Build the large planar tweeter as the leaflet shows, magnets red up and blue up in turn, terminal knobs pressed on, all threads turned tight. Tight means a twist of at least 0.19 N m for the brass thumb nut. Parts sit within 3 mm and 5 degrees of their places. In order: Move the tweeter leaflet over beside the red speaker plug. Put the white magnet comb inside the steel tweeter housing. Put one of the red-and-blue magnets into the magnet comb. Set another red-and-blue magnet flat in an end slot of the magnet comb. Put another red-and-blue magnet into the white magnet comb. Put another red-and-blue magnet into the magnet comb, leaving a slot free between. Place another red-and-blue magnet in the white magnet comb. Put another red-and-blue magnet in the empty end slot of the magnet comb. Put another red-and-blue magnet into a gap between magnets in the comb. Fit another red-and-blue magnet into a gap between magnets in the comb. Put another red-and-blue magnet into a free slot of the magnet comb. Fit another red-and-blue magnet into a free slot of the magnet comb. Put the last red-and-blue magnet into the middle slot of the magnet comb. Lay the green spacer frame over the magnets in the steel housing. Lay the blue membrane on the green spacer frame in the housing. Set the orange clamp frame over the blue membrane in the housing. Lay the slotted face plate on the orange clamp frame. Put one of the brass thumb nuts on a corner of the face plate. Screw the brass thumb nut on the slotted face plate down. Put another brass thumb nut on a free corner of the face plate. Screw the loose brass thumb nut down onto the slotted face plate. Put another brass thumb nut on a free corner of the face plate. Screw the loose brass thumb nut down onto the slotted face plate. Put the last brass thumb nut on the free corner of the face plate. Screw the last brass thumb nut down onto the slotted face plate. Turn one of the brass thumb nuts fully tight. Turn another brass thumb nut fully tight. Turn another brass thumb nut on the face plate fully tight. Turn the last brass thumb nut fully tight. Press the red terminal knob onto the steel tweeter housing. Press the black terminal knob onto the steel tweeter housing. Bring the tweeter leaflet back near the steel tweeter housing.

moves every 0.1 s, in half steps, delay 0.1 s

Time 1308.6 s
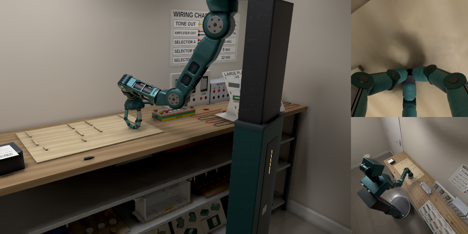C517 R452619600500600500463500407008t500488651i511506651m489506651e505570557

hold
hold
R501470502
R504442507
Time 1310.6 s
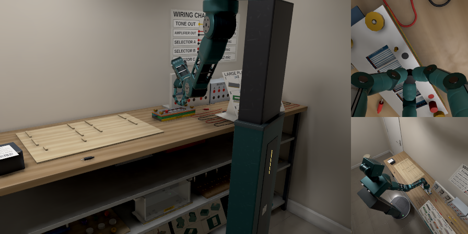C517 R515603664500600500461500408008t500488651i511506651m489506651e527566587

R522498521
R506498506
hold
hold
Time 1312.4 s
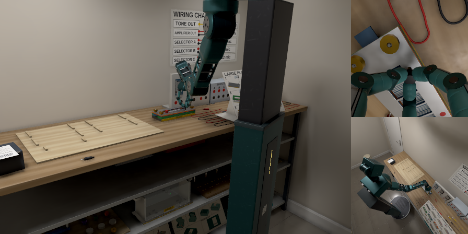C517 R519608668500600500461500408008t500488651i511506651m489506651e529564589

R500510500i464480466m536481467
R499510498i464480466m536481467
Ri464480466m536481467
Ri464480466m536481467
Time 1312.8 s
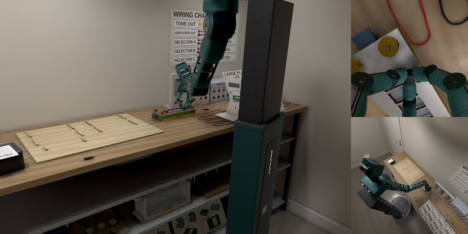C517 R519610668500600500460500408008t500488651i511506651m489506651e529564589

Ri464480466m536481467
Ri464480466m536482467
R500504500i464480466m536482467
R500508500i464480466m536482467
R499512498i464480466m536482468
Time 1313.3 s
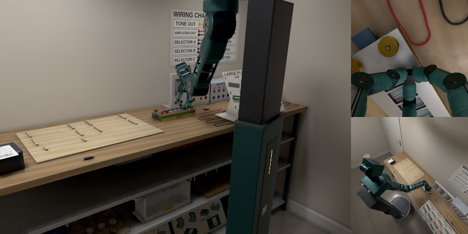C517 R519610668500600501461500408008t500488651i511506651m490506651e529564589

R499516498i464480466m536482467
R500522500m536482468
R500526500i464480467m536482468
R499528498i464480467m536482468
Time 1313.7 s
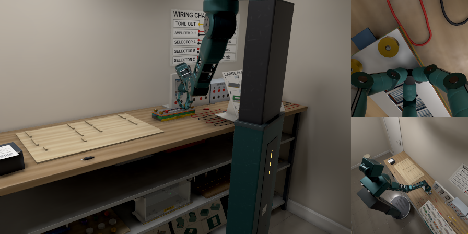C517 R519611668500600501461501408008t500488651i511506651m490506651e529564589

R499532498
R499504506500500500500
hold
Rt500528480i465480468
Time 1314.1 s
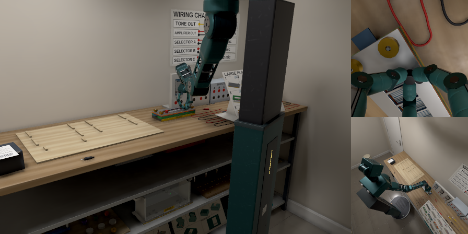C517 R519611668500600502460501408008t500488650i511507651m490506651e530565589

R498504504500500500500
hold
hold
R498500504
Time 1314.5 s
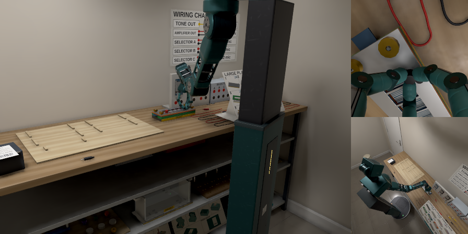C517 R519610668500600501460501408008t500488650i511507651m490506651e529564589

R498498504
R499498506
hold
hold
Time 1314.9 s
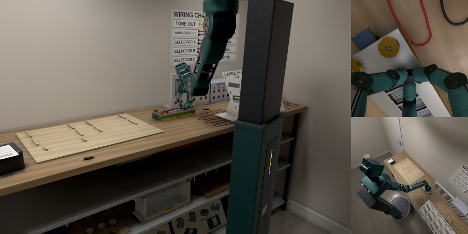C517 R519610668500600501460501408008t500488650i511507651m490506651e529564589

hold
hold
R499494506
R499490506
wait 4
R499490506
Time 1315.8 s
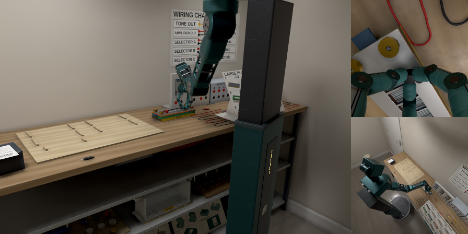C517 R519610668500600500460500408008t500488650i511507651m490506651e529564589

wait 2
R498492504t500515492i479488487m520489487
R499494506t500500501i499500500m501500500
Rt500499500i501500500m499500500
Rt500499499i501500499m499500499
Rt500499499i500500499m499500499
Rt500497500i500500499m498501500
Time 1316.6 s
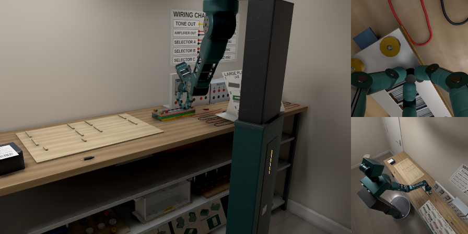C517 R519610669500600501460501408013t500486651i515509652m488507651e529564589

R500498500t500497500i501501499m497502500
hold
Ri501500499
R500492500e500490500
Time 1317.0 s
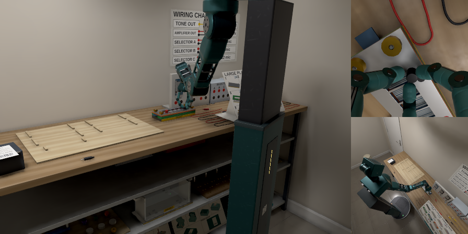C517 R519609669500600502460501408019t500483651i516509651m485509651e529564589

R500476500t500498500m498501500e500474500
R500460500t500497501i501501501m497502501e500460500
R500450500t500496502i502501501e500456500
R500446500e499456503
